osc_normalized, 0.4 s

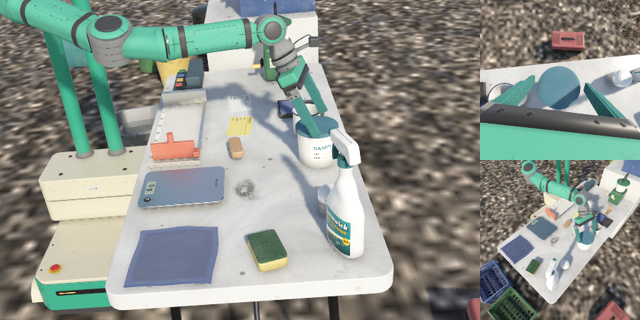R 285 851 125, 11 42 -90, 97 -26 0, 128. Camera 1581 701 789, -86 -5 -51, 0 100 -9

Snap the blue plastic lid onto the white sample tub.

[0.000, -0.002, 0.054, 0.000, 0.000, 0.000, -0.37]
